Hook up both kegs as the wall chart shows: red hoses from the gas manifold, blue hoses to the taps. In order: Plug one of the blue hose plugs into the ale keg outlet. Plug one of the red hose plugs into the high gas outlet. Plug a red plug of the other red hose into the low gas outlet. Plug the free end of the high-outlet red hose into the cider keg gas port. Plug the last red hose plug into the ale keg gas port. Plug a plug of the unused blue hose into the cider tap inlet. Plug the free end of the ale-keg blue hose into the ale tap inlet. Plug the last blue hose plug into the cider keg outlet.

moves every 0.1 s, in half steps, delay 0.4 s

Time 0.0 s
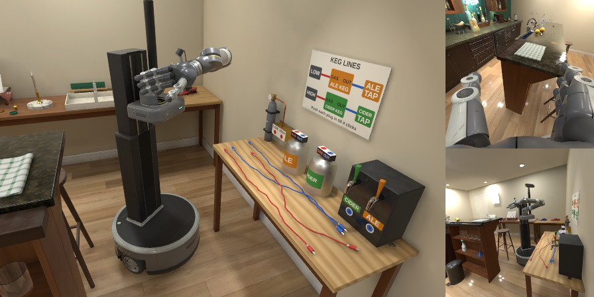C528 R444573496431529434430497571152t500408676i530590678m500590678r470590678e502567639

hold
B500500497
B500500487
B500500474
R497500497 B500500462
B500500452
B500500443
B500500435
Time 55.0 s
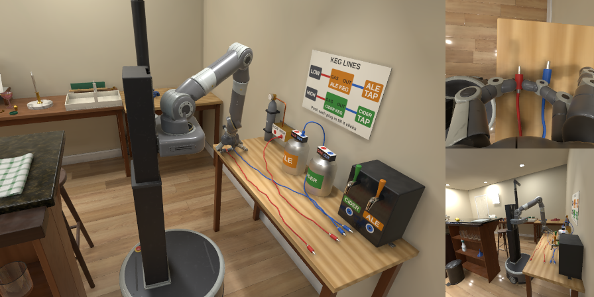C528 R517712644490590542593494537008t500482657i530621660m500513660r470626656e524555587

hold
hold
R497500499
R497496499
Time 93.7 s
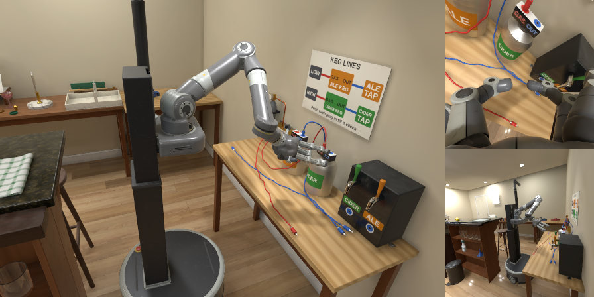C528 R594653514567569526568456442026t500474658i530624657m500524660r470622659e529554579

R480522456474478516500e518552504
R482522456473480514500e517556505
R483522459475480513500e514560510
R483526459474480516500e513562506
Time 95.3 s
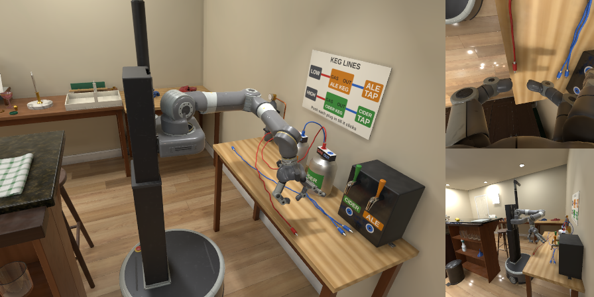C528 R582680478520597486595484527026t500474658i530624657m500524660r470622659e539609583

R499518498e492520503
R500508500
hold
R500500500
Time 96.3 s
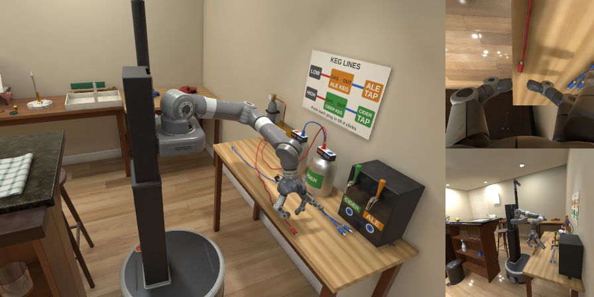C528 R582694472515596474592496539026t500474658i530624657m500524660r470622659e536623582

R513558489500510500500e500534481
R509554490499506498500e498528484
R504544494e498522488
R502532495500502500500e497520492
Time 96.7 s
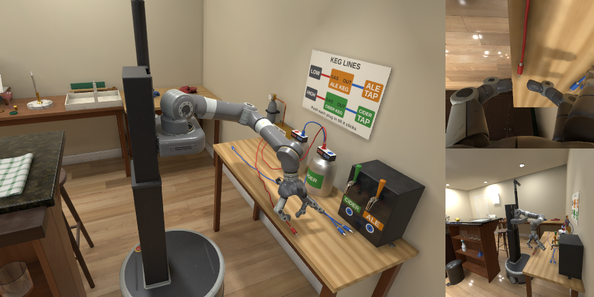C528 R583698471514595474593497537026t500474658i530624657m500524660r470622659e536625581

R501520497
R500512500
hold
Rt500500501
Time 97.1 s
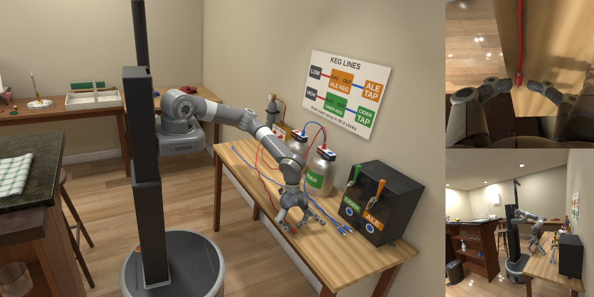C528 R585709469512595473595497532026t500474658i530624657m500524660r470622659e536631577

hold
hold
Rt500504501m500495500r500502498
R501506502
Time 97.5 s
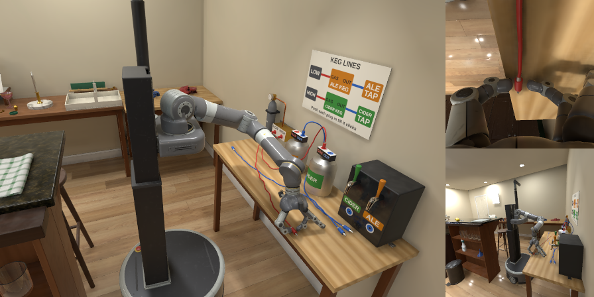C528 R586713469512595473595497531025t500475657i530625657m500524660r470622659e536633576

hold
Rt500503501m500495500r500503497
Rm500495500
Rt500503501
Rt500503501m500495501
Rt500501499i500499501m500496498
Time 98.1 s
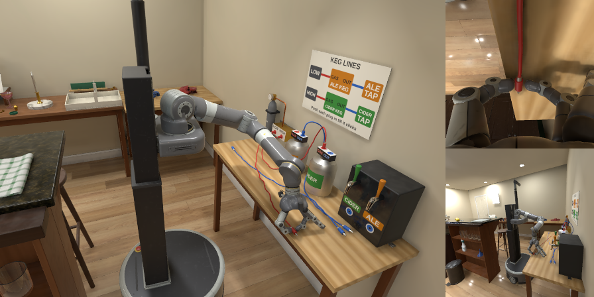C528 R585713469512595473595497531018t500478657i530625656m500519660r470621660e536633577

Rt500509495i500494505m500483489r500501499
Rt500517489i500493506m500472479r500497502
Rt500520488i500493506m500469477r500494505
Rt500521488i500493506m500469478r500493505
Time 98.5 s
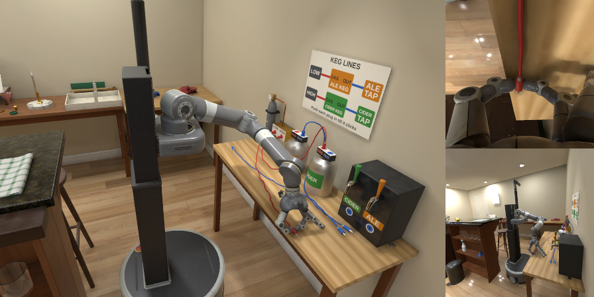C528 R585713469512596473595497531012t500480657i530625656m500515660r470621661e536633577

Ri500492506r500495503
Rm500468477r500496503
Ri500492506r500494504
Rr500493504
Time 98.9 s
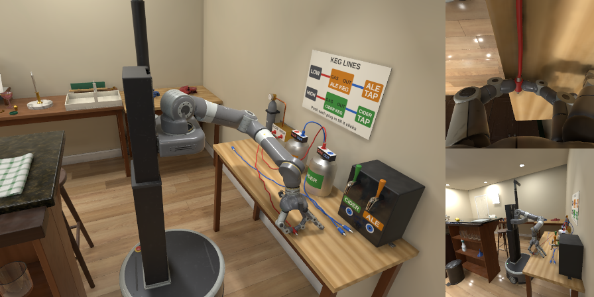C528 R586713469513596473595496531008t500481656i530624658m500513658r470615666e536633577

Ri500492506r500497501
Rr500498501
Rr500496502
Rr500494503
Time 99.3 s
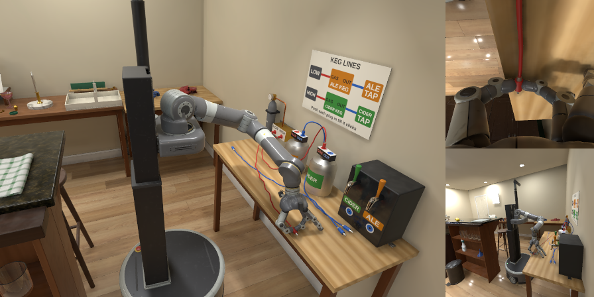C528 R586713469513596474595495531007t500482656i530622659m500513659r470609669e536633577

hold
Ri500492506r500496502
Rr500496502
hold
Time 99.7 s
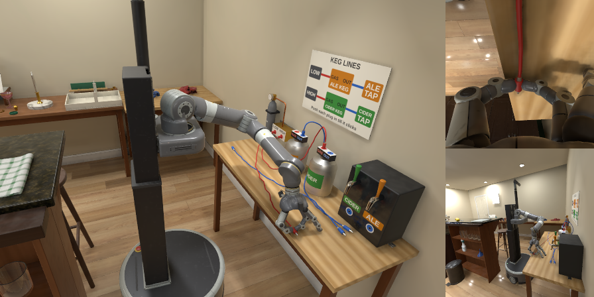C528 R586713469513596474595495531007t500482657i530621660m500513659r470604672e536633577

hold
R497502499
R497496499
R497482499499500503500
R499466503i500492506m500468476r500498500
R502450512502504499500t500519488i500492505m500470478e504470511
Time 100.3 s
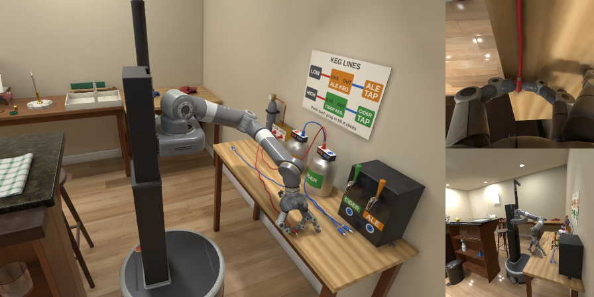C528 R586713469514596474595495531007t500482657i530621660m500513659r470597676e536633577

R504438524508508497500t500516491i500492505m500474482r500496502e507454514
R507430538512510493500t500513493i500492505m500478486r500492503e509436518
R510428552517514489500t500511494i500492505m500481489r500495502e506422523
R510430562521518488500t500513493i500492504m500478486r500499500e501414527
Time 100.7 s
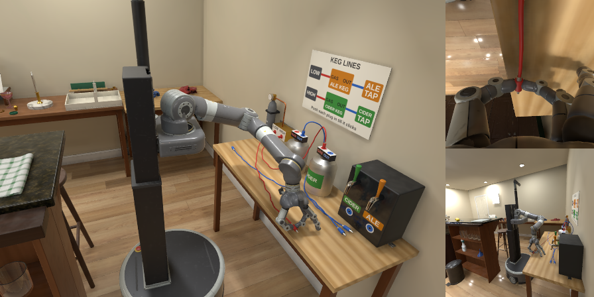C528 R586707470513596474595495531007t500482657i530613666m500513659r470594676e537630577

R511430571525522487500t500516491i500492504m500475483r500504499e497408527
R512432574526522484500t500518489i500493504m500472480r500505498
R514432574526522484500t500520487m500469477
R514432574526522484500i500497502m500468476r500502499e479408525
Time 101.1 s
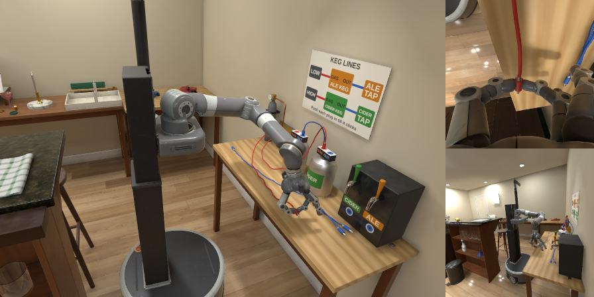C528 R587694478517597481597487522008t500482657i530604671m500513659r470588679e538617582

R514432576526522484500t500520487e471414525
R513432576527522486500e466418525
R512430574527522486500
R512432574526522484500
